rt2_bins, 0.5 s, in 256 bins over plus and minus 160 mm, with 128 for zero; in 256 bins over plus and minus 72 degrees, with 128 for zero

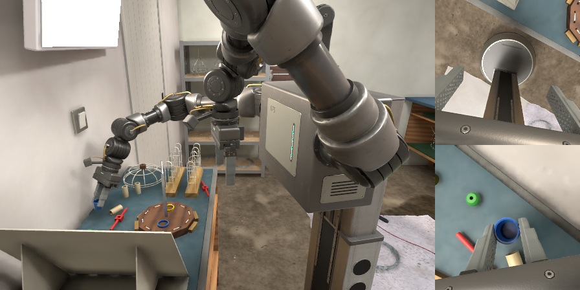R 714 -274 912, 40 31 -86, 62 -79 0, 30. L 309 72 1160, 0 0 -100, 0 -100 0, 110. Base. Camera 441 682 1451, -17 -92 -34, -98 19 -1

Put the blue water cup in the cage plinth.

0 74 190 162 128 128 93 255 128 128 128 128 128 128 0 128 128 128
